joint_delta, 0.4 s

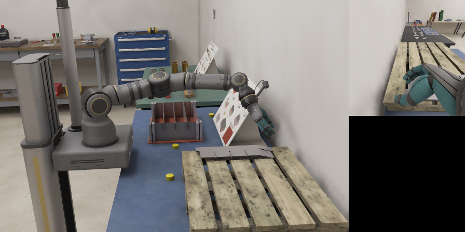R joints -22 78 -77 42 -143 -60 -60, 711 -119 958, 66 -10 -75, -34 -92 -18, 40, tips 13 13 105, 20 66 105, 5 65 106. Torso joints 532. Base. Camera 320 -1358 1444, 3 95 -32, 100 -4 -3

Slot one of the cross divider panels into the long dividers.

R495585421542510647420501t500500500i500500500 B500500500
